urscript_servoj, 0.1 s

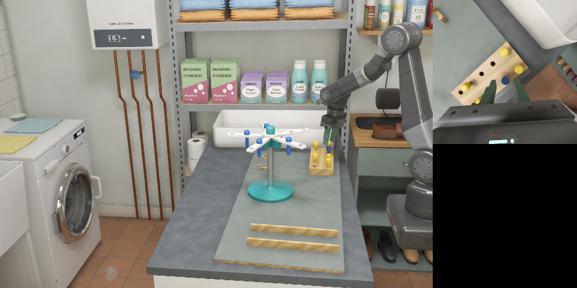R joints 40 27 96 0 47 0, 375 -351 101, 13 -11 -98, -65 -76 0, 37. Torso joints 454. Base. Camera 544 1570 819, 15 -92 -36, -99 -14 -4
servoj([0.6994, 0.4755, 1.6712, -0.0017, 0.8194, 0.0028])
rq_move(168)
set_torso([0.454])
set_base([0.000, 0.000, 0.0000])

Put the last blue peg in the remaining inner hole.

servoj([0.7004, 0.4901, 1.6762, -0.0012, 0.7999, 0.0013])
